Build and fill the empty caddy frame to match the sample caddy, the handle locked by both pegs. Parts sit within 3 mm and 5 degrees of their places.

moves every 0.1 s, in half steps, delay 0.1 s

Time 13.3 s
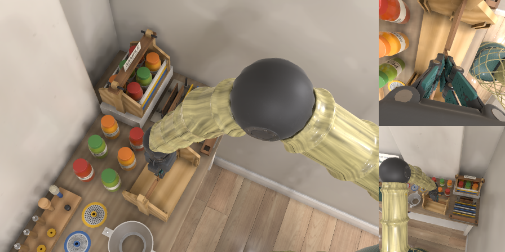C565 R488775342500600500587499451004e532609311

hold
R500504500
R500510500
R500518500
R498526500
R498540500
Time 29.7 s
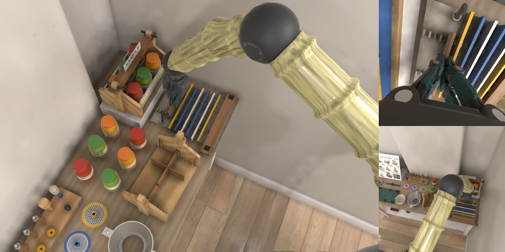C565 R499793417500600500590500457004e543637364

R500482500500498500500
R500450498500492500500
R500418496500484500500
R499398492500472500500
R499392486500464498500
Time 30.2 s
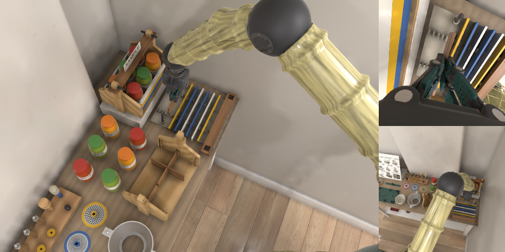C565 R499781417500600500594500465004e546629363

R496392480500462498500
R493396469500464498500
R491400455500462500500
R490412439500462500500
R486426423498462498500
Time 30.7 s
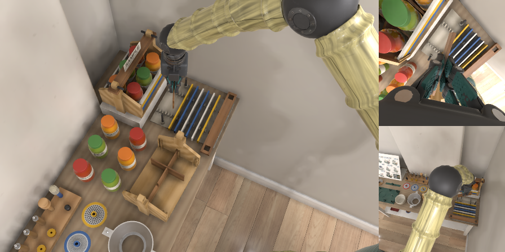C565 R497751406499600500600501504004e557603353

R482446409498462498500e518450460
R479470400500464498500e510460461
R479492394500464498500e498474462
R479508394498462500500e488486463
R479522396498462500500e483496468
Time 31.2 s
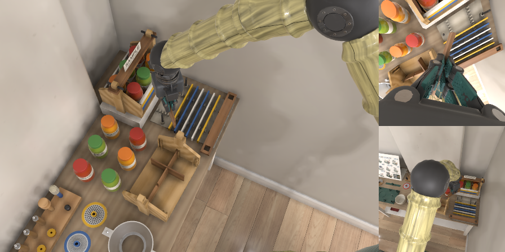C565 R492744379500600500592500538004e558593342

R481532397498462500500
R482542401500464500500
R482550403500464500500
R482556405498462500500
R484562409498462500500
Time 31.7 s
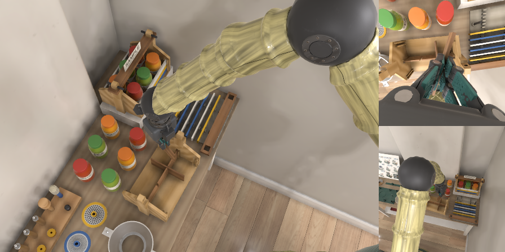C565 R487756352500600500573500568004e549597333

R486566419500464500500
R486570425500466500500
R490564439498470500500
R494552462498478502500
R496536482500488502500
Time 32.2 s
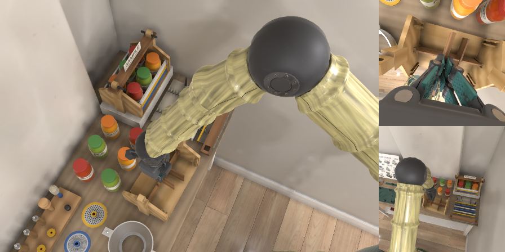C565 R484772335501600500552500586004e539607328

R499522494
R500510498
hold
hold
hold
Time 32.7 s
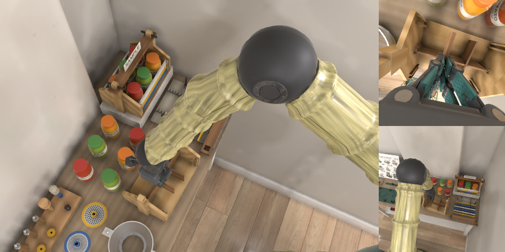C565 R484777334500600500549500587004e536611327

R500500500
hold
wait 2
R502506500
R502512500
R500518500
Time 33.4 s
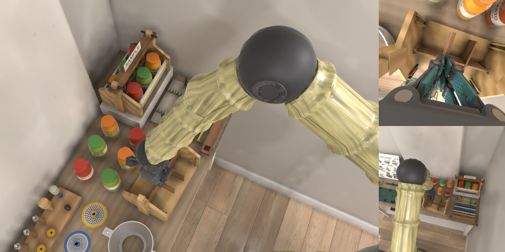C565 R484778334500600500549500587004e536611327

R500524500
R500538500
R500550500
R500550500
R500538500
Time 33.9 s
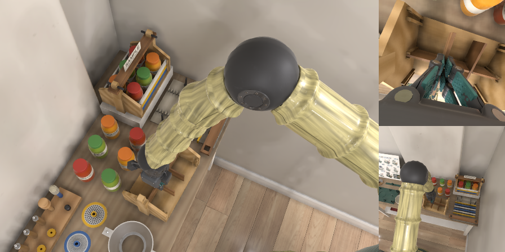C565 R484789334500600500549500587004e530620328

R502524498
R502514498
R500508500
hold
hold
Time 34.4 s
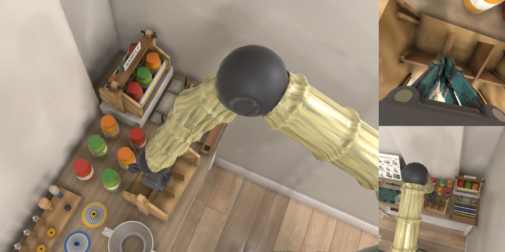C565 R484792334500600500549500587004e529623328

R498504500500500500510
R498504500500500500505
hold
R500500500
hold
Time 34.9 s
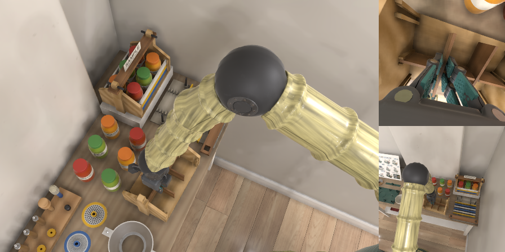C565 R484793334500600500549500587011e529624328

hold
R500482500
R500450502500504500500
R505420508500514500500e538434500
R510402515500526500500e546424499
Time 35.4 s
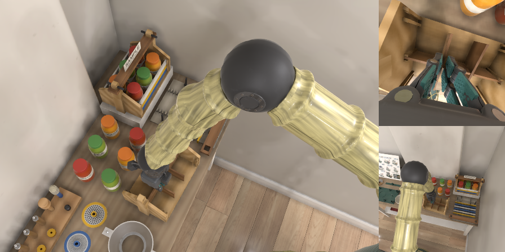C565 R484783335500600500553500585011e533615328

R511400531500534500500e552424501
R515408547500538498500
R521420562500538498500
R524432576500538500500
R529444587500538500500
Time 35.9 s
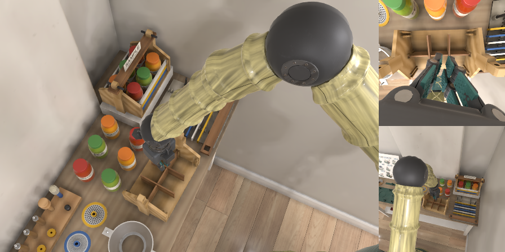C565 R489759349500600500579500562011e547598330

R530458591500538500500
R532472597500538498500
R533482601500538498500
R533496601500536500500
R535508601500536500500
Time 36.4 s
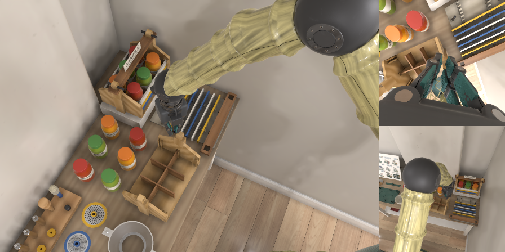C565 R496752373500600499594500534011e555595338

R534522597500538500500e507526550
R530534595502538500500e501536550
R529548587502538500500
R526560580502536500500
R523574570502536500500
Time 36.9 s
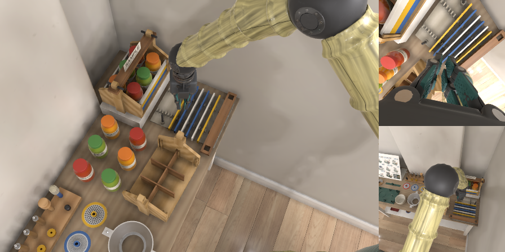C565 R505761399500600499600500498011e557603352

R518586556502538500500
R515594543502538500500
R509598527502536500500
R506586515502530502500
R503564506500520502500
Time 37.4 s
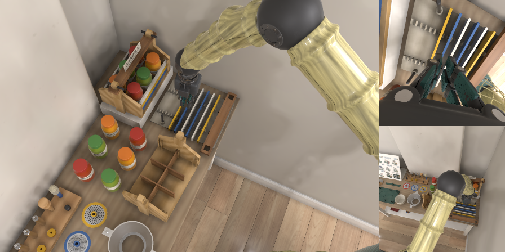C565 R509786412501600499594499465011e549623362

R500540500500512500500
R500522500502506500500
R500512498
hold
hold
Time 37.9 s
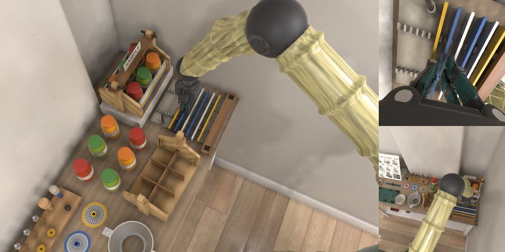C565 R509794412501600500590499457011e546632365

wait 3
R500498498
hold
hold
R500516498
R500534498
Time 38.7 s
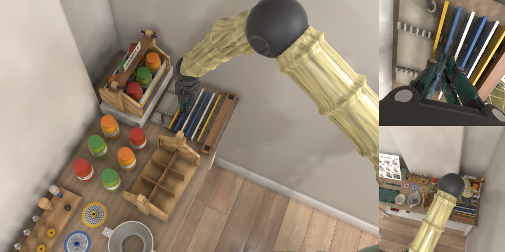C565 R509794412500600500590500457011e546632364

R502534498
R500520500
R500506500500500502500
hold
hold
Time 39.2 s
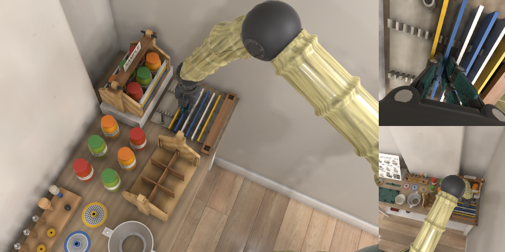C565 R510800412500600500590500457011e545637366

hold
hold
hold
R500500498500500500489
hold
hold
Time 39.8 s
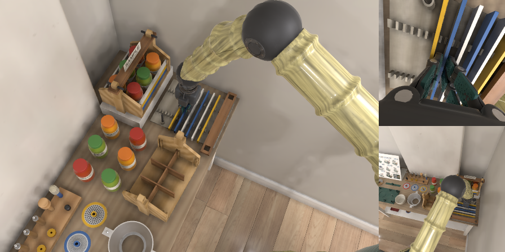C565 R509801412500600500590500457006e545637366

hold
R500482498
R500450498
R495420490
R490404479
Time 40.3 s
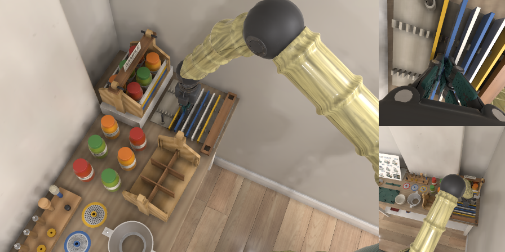C565 R509796412500600500590500457005e546633365

R478404464500502498500
R468414447e498432440
R459432432500502498500
R451448421500504500500
R447462413
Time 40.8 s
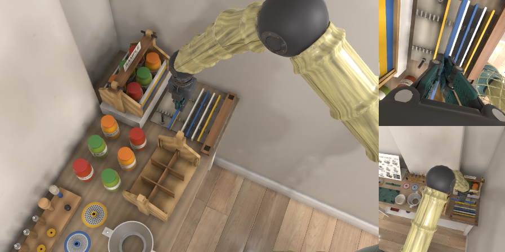C565 R501772398500600500590500456005e545612347

R444474411500502500500
R446488409498504498500
R446498409
R444504407500502500500
R444510407500502502500
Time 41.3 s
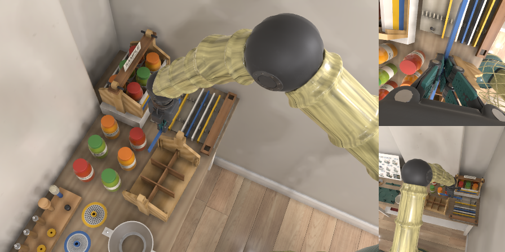C565 R487767374501600500588499453005e536610326

R446518409500504500500
R449526415
R459530430
R471528455
R485524475498500502500
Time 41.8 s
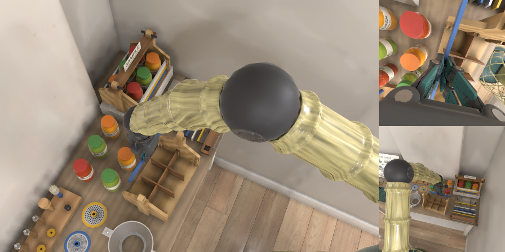C565 R474773352501600500587499451005e527617311

R497520492
R500512500
hold
hold
hold
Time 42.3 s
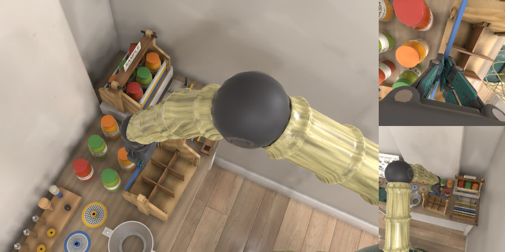C565 R473777350500600499587499451005e526619312

hold
hold
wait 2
R500500502
hold
hold
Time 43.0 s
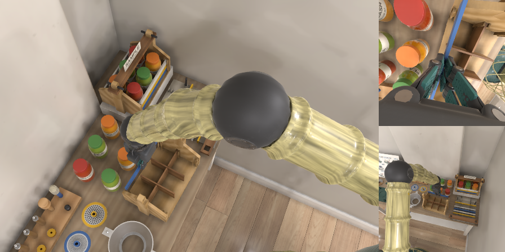C565 R473777351500600499587499451005e526619312

hold
R500504498
R500512498
R500520498
R500526500
R500528500
